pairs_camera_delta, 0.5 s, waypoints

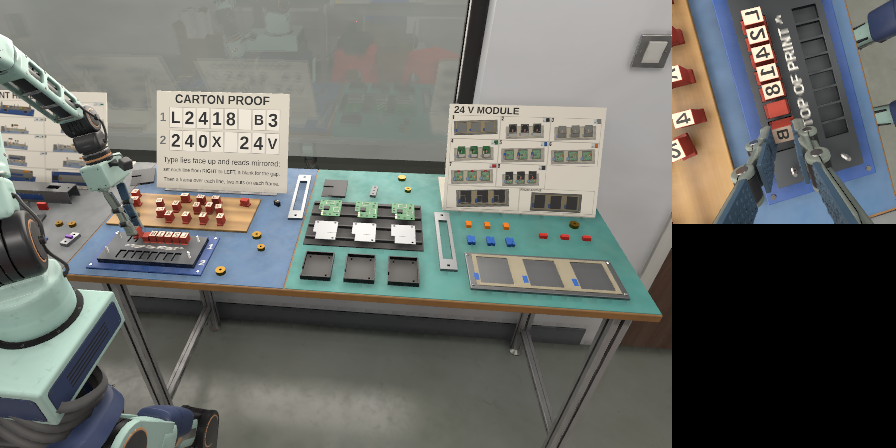R -530 3 1187, 24 87 43, -12 47 -87, 20. Base. Camera 746, -2 -81 -59

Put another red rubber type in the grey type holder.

position x=-3 y=+5 z=+8 rotation rx=+1.4 ry=-0.9 rz=+1.3 grip=-10 | base forward=+0 left=+0 turn_left=+0.0
